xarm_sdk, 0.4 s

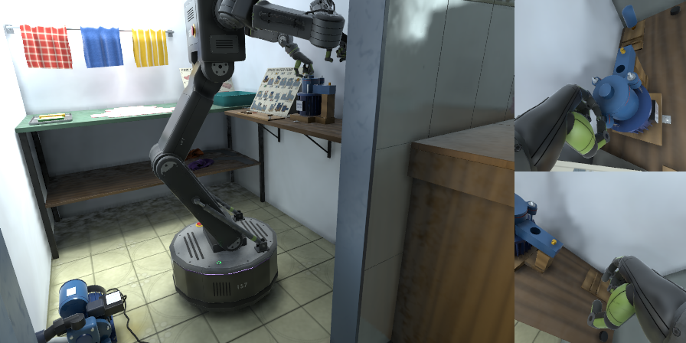R 473 -184 1035, 0 0 -100, 99 14 0, 23, tips 17 21 106, 17 73 107, 6 44 74, -10 40 66, -21 39 60. L 527 162 966, 0 1 -100, -73 69 1, 1, tips 19 -35 105, 19 -58 107, 7 -44 64, -10 -41 57, -22 -41 52. Base. Camera -329 -1296 1027, 35 88 -32, 93 -38 -3
right.set_servo_cartesian([472.8, -184.1, 1035.3, 179.8, 0.2, 97.8])
right.set_gripper_position(204)
right.move_thumb(16.8, 20.5, 106.1)
right.move_index(16.9, 73.2, 107.3)
right.move_middle(6.2, 43.8, 74.3)
right.move_ring(-9.7, 39.9, 65.8)
right.move_little(-20.8, 39.2, 59.8)
left.set_servo_cartesian([527.2, 161.8, 966.3, 179.7, 0.6, -133.4])
left.set_gripper_position(12)
left.move_thumb(18.6, -34.7, 105.4)
left.move_index(18.6, -58.3, 107.3)
left.move_middle(6.6, -43.8, 63.6)
left.move_ring(-9.8, -40.8, 57.3)
left.move_little(-21.5, -40.8, 51.7)
base.move(0.0, 0.0, 0.0)

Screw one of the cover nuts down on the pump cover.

right.set_servo_cartesian([473.2, -183.9, 1035.7, 179.8, 0.2, 97.8])
right.set_gripper_position(209)
right.move_thumb(16.8, 20.5, 106.2)
right.move_index(16.6, 74.0, 107.6)
right.move_middle(6.2, 43.9, 74.4)
right.move_ring(-9.7, 39.9, 65.6)
right.move_little(-20.6, 39.2, 59.9)
left.set_servo_cartesian([528.2, 162.4, 965.2, 179.9, 0.1, -138.6])
left.set_gripper_position(36)
left.move_thumb(18.8, -31.6, 105.8)
left.move_index(18.7, -61.6, 106.9)
left.move_ring(-9.9, -40.9, 57.3)
left.move_little(-21.6, -40.0, 52.5)
